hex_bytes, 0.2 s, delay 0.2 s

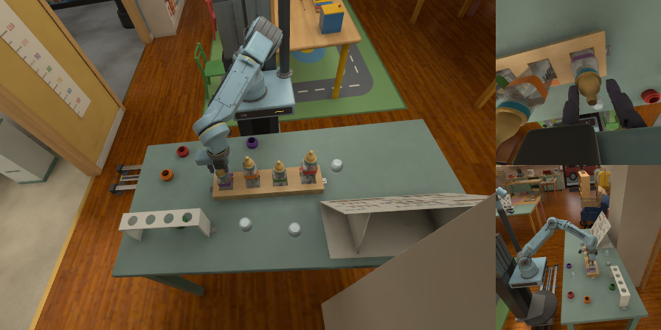R -170 669 445, -3 100 -2, -100 -3 0, 38. Base. Camera 806, -11 82 56, 99 13 0

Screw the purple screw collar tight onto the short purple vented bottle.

80380A79D800800800787800800800
